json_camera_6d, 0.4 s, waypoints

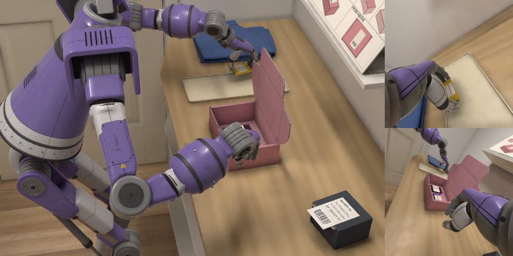R 137 86 1749, 6 68 73, 34 -70 63, 15, tips 15 32 125, 21 62 125, 4 62 125, -13 63 122. L 177 -209 2260, 0 79 61, -94 21 -26, 61, tips 16 -10 124, 21 -86 125, 4 -86 125, -13 -85 122. Base. Camera 2023, 0 -79 -61
{"right": {"position": [0.137, 0.086, 1.749], "rotation": [-0.939, -0.212, 0.271, 0.339, -0.702, 0.626], "gripper": 0.015, "thumb": [0.015, 0.032, 0.125], "index": [0.021, 0.062, 0.125], "middle": [0.004, 0.062, 0.125], "ring": [-0.013, 0.063, 0.122]}, "left": {"position": [0.177, -0.209, 2.260], "rotation": [0.335, 0.578, -0.744, -0.942, 0.205, -0.265], "gripper": 0.061, "thumb": [0.016, -0.010, 0.124], "index": [0.021, -0.086, 0.125], "middle": [0.004, -0.086, 0.125], "ring": [-0.013, -0.085, 0.122]}, "base": [0.000, 0.000, 0.000]}

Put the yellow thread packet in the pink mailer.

{"right": {"position": [0.137, 0.086, 1.749], "rotation": [-0.939, -0.212, 0.271, 0.339, -0.702, 0.626], "gripper": 0.015, "thumb": [0.015, 0.032, 0.124], "index": [0.021, 0.062, 0.125], "middle": [0.004, 0.062, 0.125], "ring": [-0.013, 0.063, 0.122]}, "left": {"position": [0.125, -0.168, 2.132], "rotation": [0.296, 0.585, -0.755, -0.955, 0.182, -0.234], "gripper": 0.046, "thumb": [0.015, -0.028, 0.123], "index": [0.021, -0.075, 0.125], "middle": [0.004, -0.080, 0.124], "ring": [-0.012, -0.083, 0.122]}, "base": [0.000, 0.000, 0.000]}
